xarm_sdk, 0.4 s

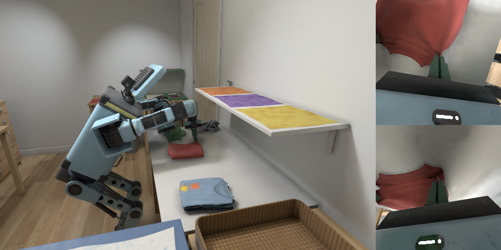R 556 -29 48, 5 -42 -91, 100 -3 7, 3. L 388 -14 39, 21 -43 -88, -98 -4 -21, 3. Base. Camera 209 -1298 598, 22 92 -33, 97 -23 -1
right.set_servo_cartesian([556.3, -28.5, 47.8, 175.8, 24.8, 86.4])
right.set_gripper_position(20)
left.set_servo_cartesian([388.3, -13.7, 38.7, -166.5, -25.1, -93.5])
left.set_gripper_position(21)
base.move(0.0, 0.0, 0.0)

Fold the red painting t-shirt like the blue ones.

right.set_servo_cartesian([554.8, -31.9, 69.9, 172.3, 11.1, 86.2])
right.set_gripper_position(36)
left.set_servo_cartesian([386.7, -16.0, 64.3, -165.2, -11.2, -93.4])
left.set_gripper_position(34)
base.move(0.0, 0.2, 0.0)
